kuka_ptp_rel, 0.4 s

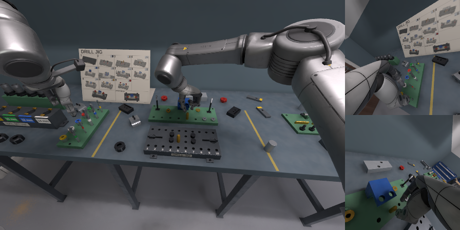R joints 106 28 -93 77 -98 100 -54, 640 -24 87, 0 -1 -100, 50 -86 0, 11, tips 15 31 134, 17 70 136, 7 47 80, -11 43 71. L joints 121 99 -101 127 -100 92 -87, 461 379 192, 0 0 -100, -71 -70 0, 15, tips 15 -28 134, 16 -73 135, 7 -47 80, -11 -43 71. Torso joints 616. Base. Head 5 40. Camera 140 10 464, 76 6 -65, 9 -100 0

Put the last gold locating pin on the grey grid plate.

R: PTP_REL {A1 -0.55, A2 -0.40, A3 -0.21, A4 -0.16, A5 -0.36, A6 -0.36, A7 0.32}
R: GRIP(10.9)
L: PTP_REL {A1 -0.04, A2 -0.04, A3 -0.02, A4 -0.09, A5 -0.01, A6 -0.05, A7 -0.04}
L: GRIP(14.5)
